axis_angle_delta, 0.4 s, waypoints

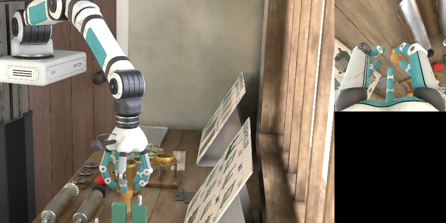R 601 -458 926, 0 0 -100, -17 98 0, 49, tips 0 -33 147, 31 -10 147, 19 26 146, -19 26 146, -31 -10 147. Base. Camera 1072 -1640 1423, -29 93 -24, 95 30 2

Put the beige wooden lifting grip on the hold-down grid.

position: -0.8 1.9 -0.8; gripper: 4.9; thumb: 0.0 0.0 0.0; index: 0.0 0.0 0.0; middle: 0.0 0.0 0.0; ring: 0.1 -0.1 0.0; little: 0.0 0.0 0.0
base: 0.0 0.0 0.0
